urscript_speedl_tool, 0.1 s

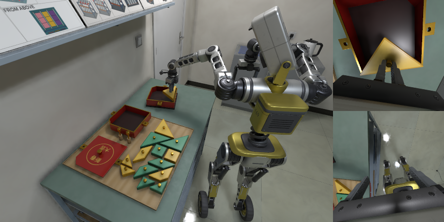R 488 511 972, 0 100 0, 100 0 -6, 110. L 50 711 1158, -1 100 2, 52 -1 85, 15. Base. Camera 1664, 1 62 78, 100 -2 0

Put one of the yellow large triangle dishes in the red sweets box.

speedl(in_tool([0.000, 0.000, 0.000, 0.00, 0.00, 0.00]), a=5) # right
rq_move(0) # right
speedl(in_tool([-0.004, 0.000, 0.102, 0.00, 0.00, 0.00]), a=5) # left
rq_move(255) # left
set_base([0.000, 0.000, 0.00])
